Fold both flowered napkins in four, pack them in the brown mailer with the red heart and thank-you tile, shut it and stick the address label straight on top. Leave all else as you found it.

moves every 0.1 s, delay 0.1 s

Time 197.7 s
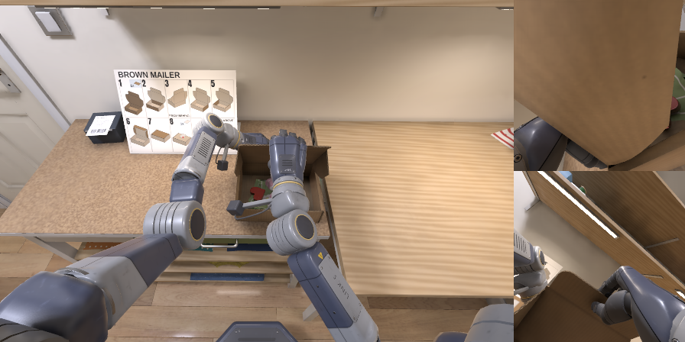C550 R514602352503552585502415552000t515538624i520550625m504551624r487551622l472554609e553633239 L506654386517595524402517500075t514498624i521409625m504408625r487408622l472406608e462604301 E500551

R500513491521501501500 L500500499500500500500
R500515491521500501500 Lt501501500
R500516491520500500500
R500518491517500500500t503528487l501497499 Lt502501500
R501517494514500501500 Lt501500500
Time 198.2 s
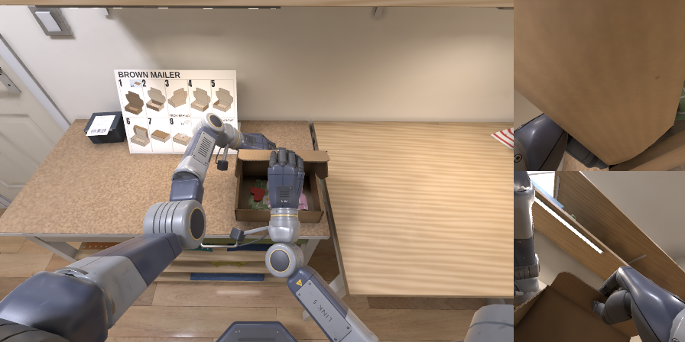C550 R514607348504521598500402521000t515539623i520551626m504551624r487551622l472554609e561632231 L506654386517596524402517500075t514498624i521409625m504408625r487408622l472406608e462604301 E500551

R501516496511500501500
R501515498508500501500
R501515500506500501500
R501515502504500500500t503527487i499480491r502493496l499500500
R501514503503500500500l500499500
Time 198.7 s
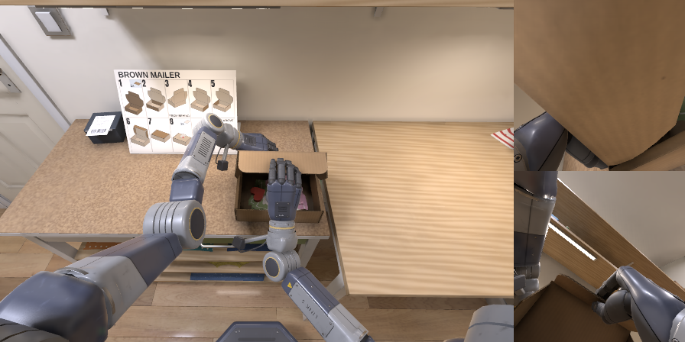C550 R513613346504499600500400499000t515539624i520551626m504552624r487551622l473551609e559632233 L506654386517596524402517500075t515498624i521409625m504408625r487408622l472406608e462604302 E500551

R501514504504500501500
R501515505505500501500r501495497
R500519502503500500500t501514495i499490496m500497499r500497499
R499525497t500499500i500499500m500499500r500499500l499501500
R498529494t500498500i499500500m500499499r500500499l499503500
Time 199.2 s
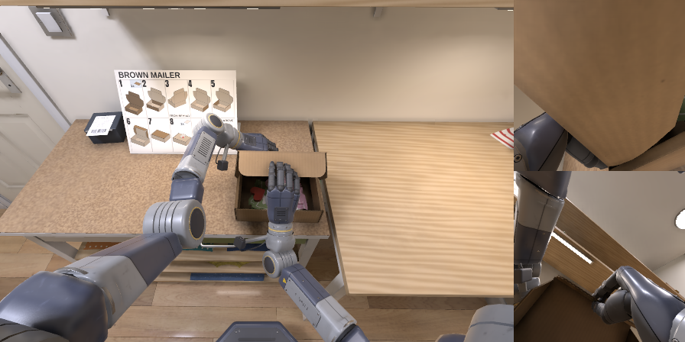C550 R513618347504488599500401488001t515539623i522555627m504556626r487554623l473551609e555633238 L506654386517595524402517500075t514498624i521409625m504408625r487408622l472406608e462604302 E500551

R498528494496500500500t500496500i499498499m500497497r501499499l499504500 Lt501500501
R499523496494500500500t500501500i499496499m501495497r501498498l500502500
R500518498492500500500t500499500i500499499m500498498r500501500l500502500
R501510495486500500500t500492500i500512498m500507499r500511500l500511500 Lt501499500
R501496488479501501500t500491500i500514498m500511500r500512500l500512501
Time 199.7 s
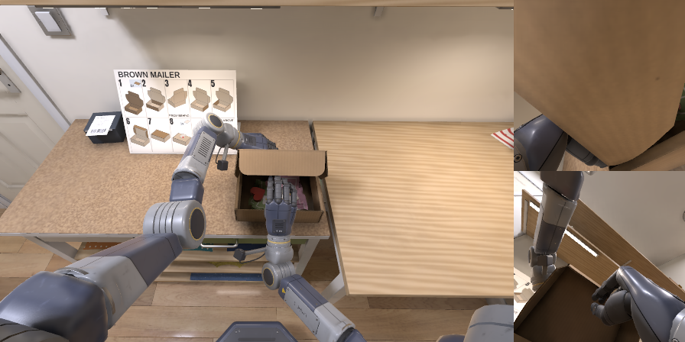C550 R513630344504499600500400499004t515535624i521553626m504555624r487554622l472554609e556633236 L506654386517596524402517500075t515499625i521409625m504408625r487408622l472406608e462604301 E500551

R501485479474500501500t500495500i500512499m500507501r500509500l501509500e535492477
R500478472473500501500t500494501i500508500m500508502r500508500l500509500 Lt500500499
R499471478476500500500t500494500i500506500m500507501r500508500l500509500
R500463493481500500500t500494500i500505500m500507500l500508500
R501458504485500500500 Lt500501500
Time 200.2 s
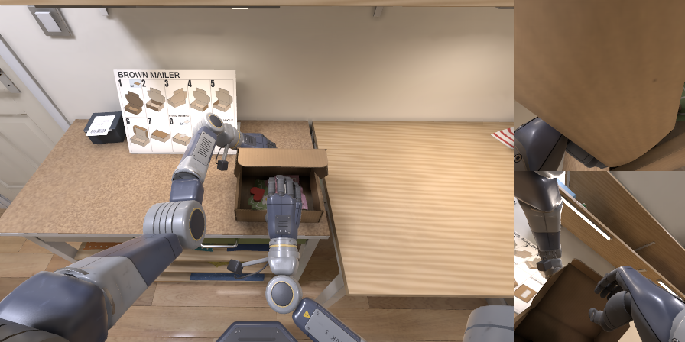C550 R513623335504541591502409541028t515525624i521569625m504568625r487569622l472570609e570629225 L506654386517596524402517500074t515498624i521409625m504408625r487408622l472406608e462604301 E500551

R501457508487500500500
R502460513486500500500t500497500i500503500m500503500r500503500l500503500
R502465520483500500500
R500468526480500500500
R498475534478499500500t500498500i500502500m500502500r500502500l500502500
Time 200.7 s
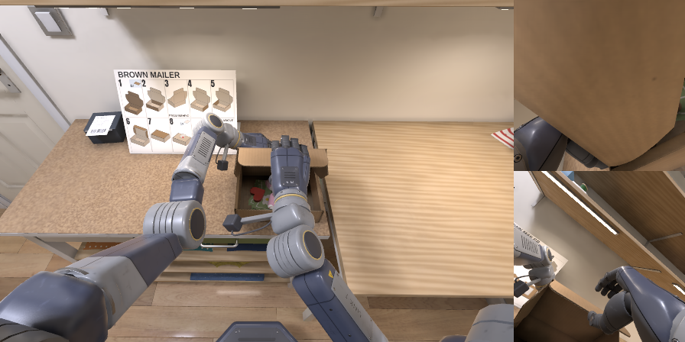C550 R514600342503568573504427568039t515520624i521574625m504574625r487575622l472576609e556633236 L506654386517596524402517500075t515499624i521409625m504408625r487408622l472406608e462604301 E500551

R498483542477499499500i500501500r500501500
R499494540476499499500t500498500i500502500m500502500r500502500l500502500
R500509529474499500500i500501500r500501500
R501519515475500501500t500495500i500504500m500504500r500505500l500505500
R501521502477500501500i500504500m500504500r500504500l500504500
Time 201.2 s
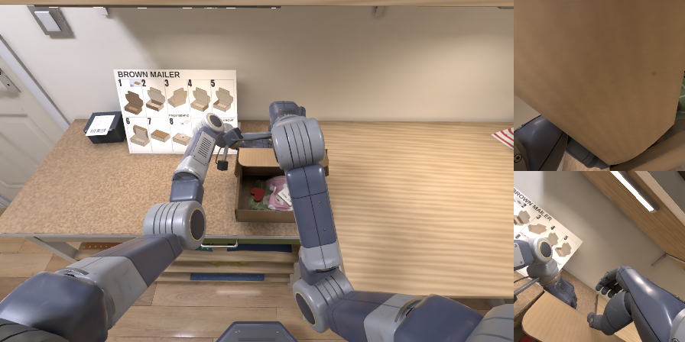C551 R514599359501594534503466594043t515518624i521576625m504576625r487577622l472579609e532623272 L506654385517596524402517500075t515499624i521409625m504408625r487408622l472406608e462604301 E500551

R500522495479500500500
R500523493479500500500
R500521491487500500500t501504500i500498500m500499500r500496500l500496500
R500518488502500500500t501514498i500493499m500496499
R500516485512500500500t502524496i500487498m500493499
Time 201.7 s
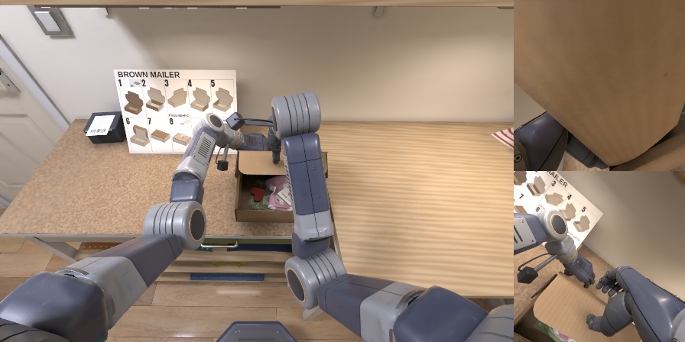C551 R514611355500600503503497600047t515517624i521579625m504580625r487579622l472580609e528617280 L506654385517596524402517500075t515499624i521409625m504408625r487408622l472406608e462604301 E500551

R500515483516500500500t503529492i500484497m500491498
R500515485518501500500t502516496i500490498m500493499r500494500l500494500
R500519486518501499500t501504499i499490499r500493500l500493500
R500524486518500499500t500495502i499493500m500496500r500498500
R500528485518500499500t500490503i500495500m500497500r500498499
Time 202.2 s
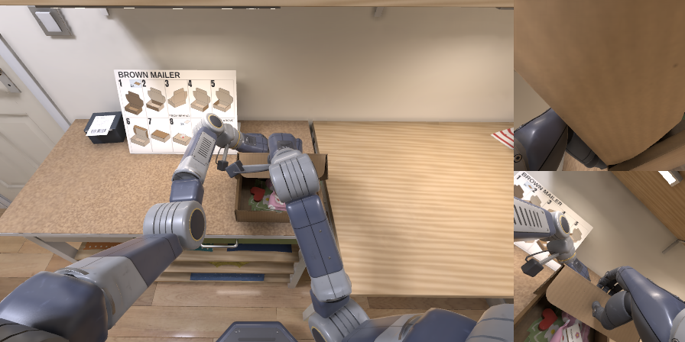C550 R514616351501593536504464593023t516538620i521576625m504576624r487576622l472573609e538629260 L506654385517596524402517500075t515499624i521409625m504408625r487408622l472406608e462604301 E500551

R500531485516500499500t500491503l500499500
R500531487515500500500t500496502i500491499r501498499l501498500
R500515492518500501500i500497500m500498500r500499500l500499500
R499514492517500500500t501503500
R498516492517499500500t501504499m500498500r500499500l500499500
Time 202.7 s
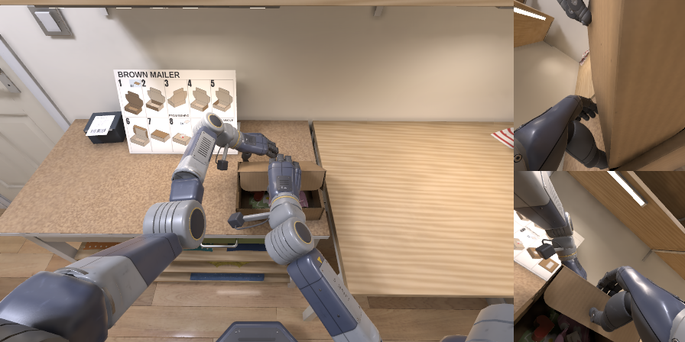C550 R514626346503577564504436576031t515527623i521573625m504574625r487575621l473573609e556633236 L506654386517596524402517500075t514499624i521409625m504408625r487408622l472406608e462604302 E500551

R498520491516499500500t501502500i500499500 Lt501499500
R498518492512499500500t501501500r500499500
R497509496506499500500
hold
hold
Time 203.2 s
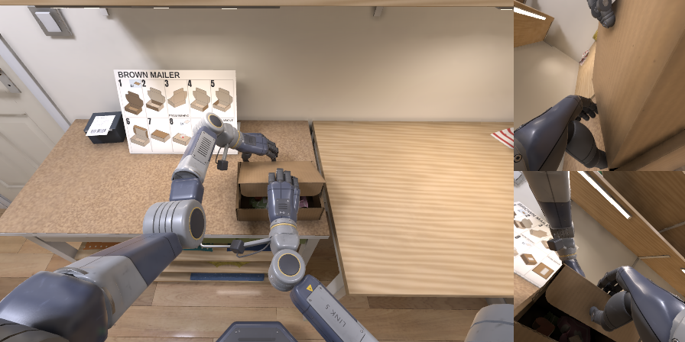C550 R514633343503562578503422562030t515528623i521573625m504573625r487574621l473572609e563631228 L506654386517596524402517500075t514498624i521409625m504408625r487408622l472406608e462604302 E500551

R498500500t502500500 Li501499500
R499505498503499500500t502498500i499500500 Lt502500501
R499513495508500500500
R498518493509500500500t501499500i500501500m500499500
R497518492507499500500t499501500i501500500m500501500
R498513494499499500500t499499500i501502500m500503500r500503500l500502500
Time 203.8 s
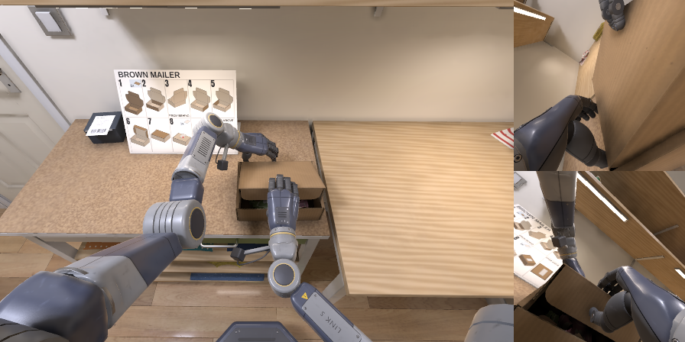C550 R514636342504557582503418557031t515527623i520573625m504573625r487573621l473572609e565630227 L506654386517596524402517500076t515499625i521408625m504408625r487408622l472406608e462604302 E500551

R498506496487499500500m500502500 Lt501498500i500502500m500501500
R498501497480500501500r500502500l500502500 L500499501t501493500i500505500m500502500
R497499497477500501500r500499500 L500500506t501488500i500507500m500504500
R497501498475499500500t501502500 L497494508t501479499i500512500m500507500r500508500l500507502
R498506497473499500500i500498500m500498500 L491484506t501470496i499518499m501512499r500511500l500510502
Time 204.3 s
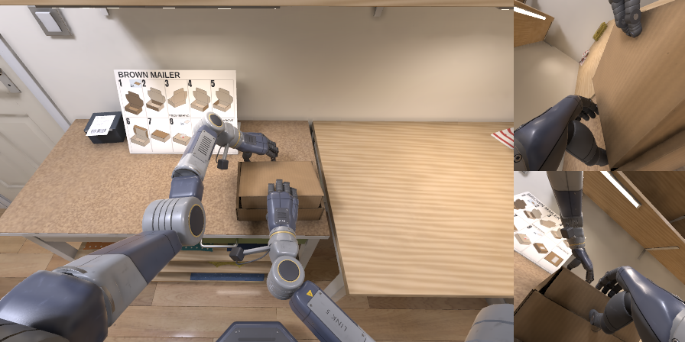C550 R513641339503574568504432574038t514524623i521577626m503577625r487576621l473574609e564630227 L506654387517596524402517500066t516493625i521412625m504410625r487408622l472406608e462602303 E500551

R498509496471499501500 L486477503501496498500t499502499i500503500m500503500r500502500l500506501
R498509497471499501500 L485475501503490495500t499503500i500505500m500507500r500505500l500510500
R498508499474499500500m500497499 L486476499506484492500t499504501m500501501r500511500l500509500
R498509501477499500500 L486477498508479489500t501484498i500509499m500504500l500508500
R499507501483499501500i500499500 L485477498508477487500t500500501i500502500m500502500r500502500l500501500
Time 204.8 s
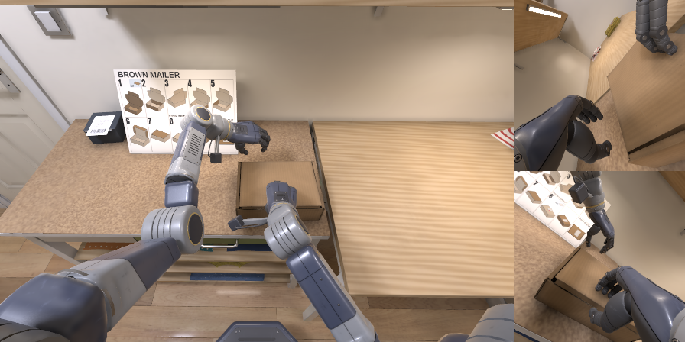C550 R513646337501596527504473596035t515526623i521575626m503577625r487575621l473574609e553633239 L500644389519594529403523490044t515481624i521424625m504420625r487416622l472419609e461608298 E500551

R500503501492500500500m500499500 L485478498508476487500t500502500i500502500m500505500r500504500l500503500e509525467
R500495499i500498500m500499500 L485478497508476488500m500505500
R500484498 L485478495509476488500t500502500m500505500
R504470500500494500500t500500501i500494500m501494501r500492500l500495500 L485478494509476487500t500495500i500502500m500501500
R510460501500483498500m501491501r500490500 L485479493508476487500t501484497i500507499m500502499
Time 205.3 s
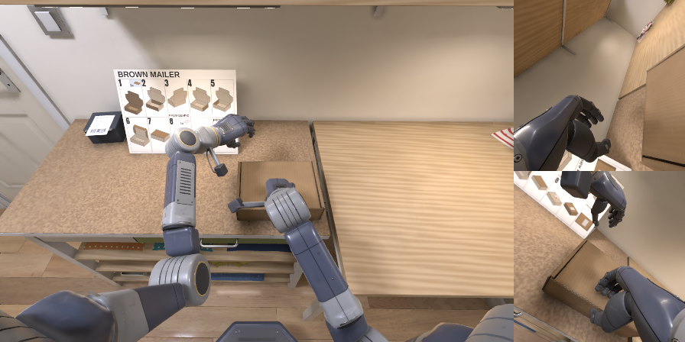C550 R512646337500600507504493600033t515526623i521574626m503574624r487575621l473574609e548633248 L492631389522583552424548456035t515477624i521429625m504426625r487427622l473426609e464622278 E500551

R518459505501476497500t500501501i500494500m500496501r500495500l500495500e488496520 L486480492508476488500t500497500i500501500m500501500
R524462510501474497500t500502501i500494500m500495500r500496500l500496500e488494526 L487480489509476488500t500505501i500498501
R528468513501474497500t500503501 L488481488508477488500m500501501
R531474515501476496500t501503499i500498499 L489481488508478488500
R531479517500477496500t500502500i500499500 L491482488508479489500i500499500
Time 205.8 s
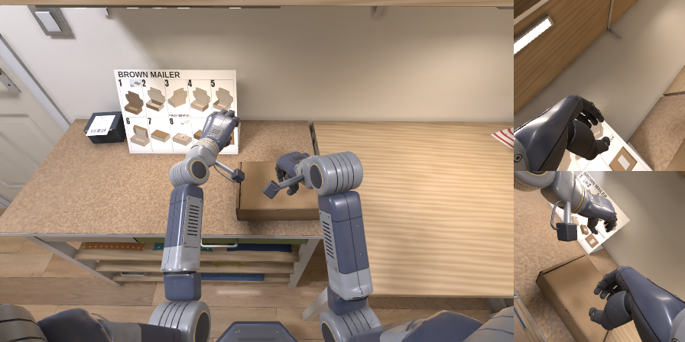C550 R523625341502600508463493593023t515527625i521565626m504565625r487565622l473568609e543630261 L483619385510568573468572438031t515475624i521430626m504428625r487428622l473426609e465629260 E500551

R530481517500477497500 L492482487508480490500t500501500e542489478
R530481516500477497500 L493484486507480490500e556478480
R532480517501476497500 L496492489503487493500e545479487
R534479519501475497500 Le521488495
R532479519501476497500e528471538
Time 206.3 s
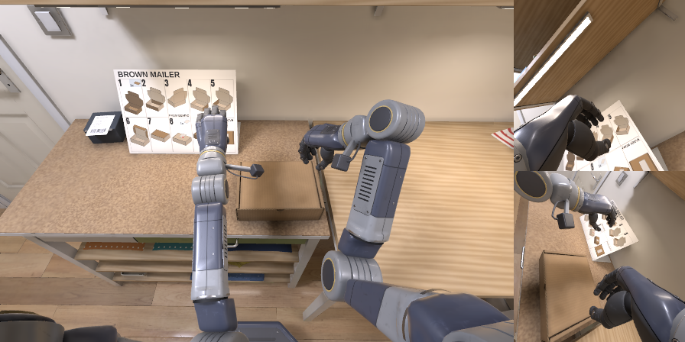C550 R540613350504599510426496567020t515529625i521564626m504564625r487565622l473567609e546620283 L478609379495557582503582443034t515477625i521429626m504429626r487428622l473426609e485622248 E500551

R529480518501477497500e547473529
R524485513500482497500e548478518 L499501499500499500500
R513493505e526488507
hold
hold
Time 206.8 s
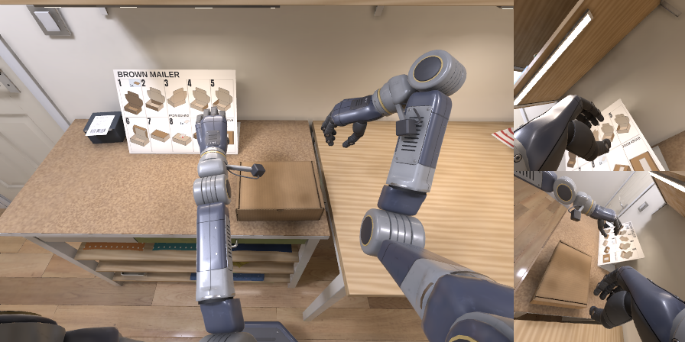C550 R554605358504599511407500537020t515529625i521564626m504564625r487565622l473567609e565608295 L477610379494557582504582443034t515477625i521429626m504429626r487428622l473426609e487621247 E500551

hold
hold
hold
L500499499
R499499499
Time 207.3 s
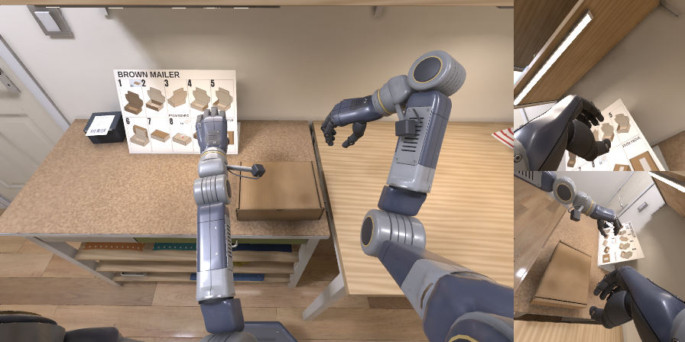C550 R554605358504599511407500538020t515529625i521564626m504564625r487565622l473567609e565608295 L477610379494557582504582443034t515477625i521429626m504429626r487428622l473426609e487621247 E500551

hold
hold
Le494504501
hold
Le489506502
Le485508502
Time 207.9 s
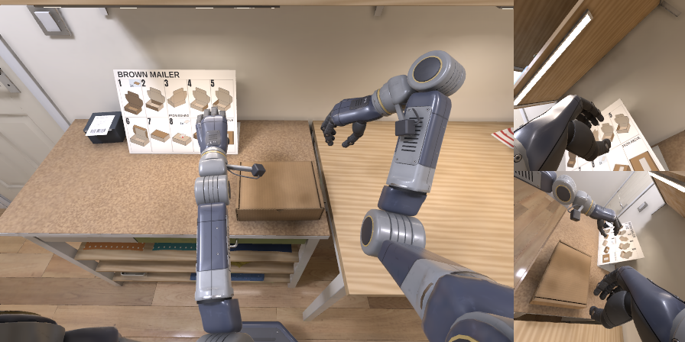C550 R554605358504599511407500538020t515529625i521564626m504564625r487565622l473567609e565608295 L477610379494557582504582443034t515477625i521429626m504429626r487428622l473426609e486622248 E500551

Le484508502
Le483508503
Le481509503
Le480509504
R499499499 Le479508505
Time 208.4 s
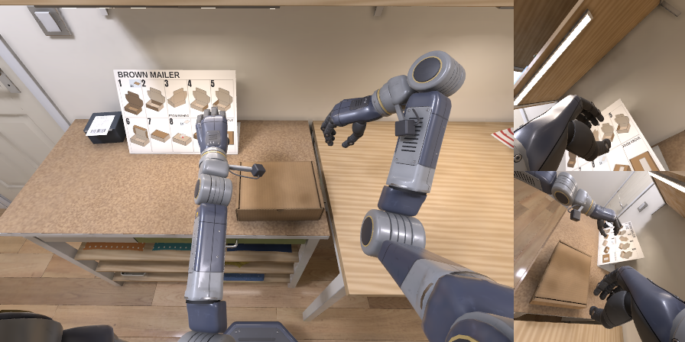C550 R554605358504599511407500538020t515529625i521564626m504564625r487565622l473567609e565608295 L477610379494557582504582443034t515477625i521429626m504429626r487428622l473426609e476627249 E500551

Le478507505
Le479506506
hold
Le494501503
hold
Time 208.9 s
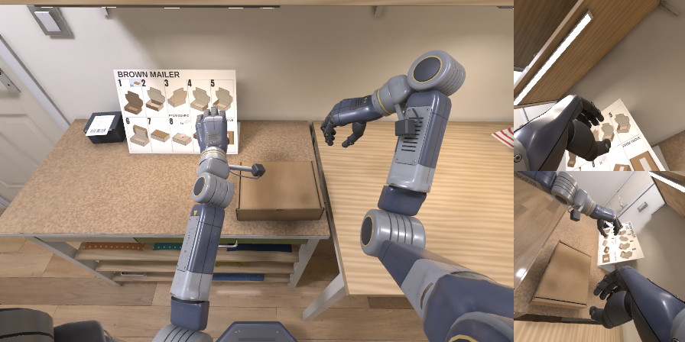C550 R554605358504599511407500538020t515529625i521564626m504564625r487565622l473567609e565608295 L477610379494557582504582443034t515477625i521429626m504429626r487428622l473426609e466630251 E500551

hold
hold
R499501499 L500501499
R499505499e500505500 L500505499e501505501
R499512499e501513501 L500512499e501513501
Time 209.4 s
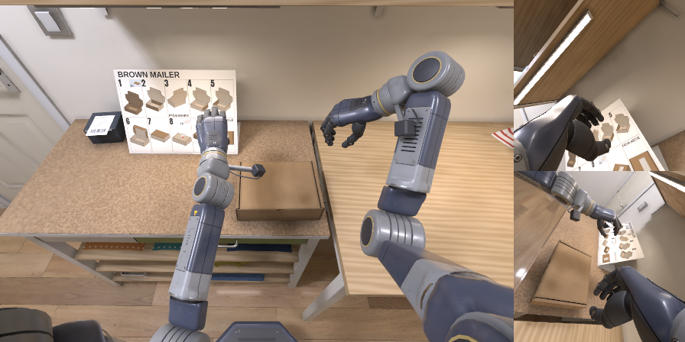C550 R554606358504599511407500538020t515529625i521564626m504564625r487565622l473567609e565608295 L478610379494557582504582443034t515477625i521429626m504429626r487428622l473426609e465630251 E500551

R500519499e501519500 L500520499e501519501
R500524499e500522499 L499525499e500521499
R500524499e499522499 L499524499e500521500
R499521499e500521500 L500521499e501520500
R499519498e500519500 L500519498e501520501
